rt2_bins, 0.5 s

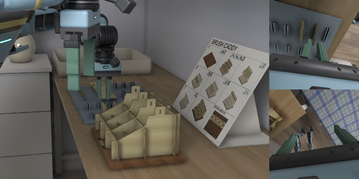R 462 -276 1042, 0 1 -100, 1 -100 -1, 110. L 383 356 834, -2 0 -100, -92 -38 2, 18. Base. Camera 637 -994 1200, -10 96 -24, 99 11 2

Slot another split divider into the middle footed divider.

0 128 128 128 128 128 128 0 128 128 107 130 124 127 214 128 128 128
